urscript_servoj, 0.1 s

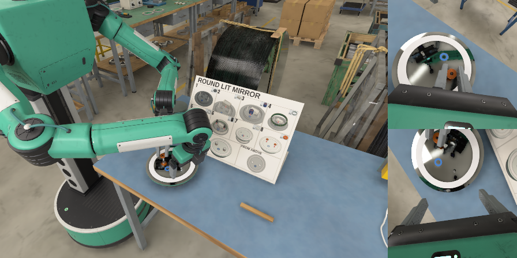R joints 72 16 -76 57 -96 94 -115, 698 -96 116, -23 12 -97, 43 90 1, 110. L joints 43 26 -66 101 -127 53 -6, 564 -48 70, 26 -65 -72, -93 -38 0, 21. Torso joints 693. Base. Camera 949 -536 686, -35 69 -63, 90 44 -2
servoj([1.2600, 0.2752, -1.3217, 0.9926, -1.6706, 1.6386, -2.0094]) # right
rq_move(0) # right
servoj([0.7537, 0.4564, -1.1471, 1.7691, -2.2122, 0.9175, -0.0973]) # left
rq_move(207) # left
set_torso([0.693])
set_base([0.000, 0.000, 0.0000])

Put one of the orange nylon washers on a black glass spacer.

servoj([0.7463, 0.4570, -1.1496, 1.7607, -2.2144, 0.9064, -0.1054]) # left
rq_move(255) # left
set_base([0.000, 0.000, 0.0001])
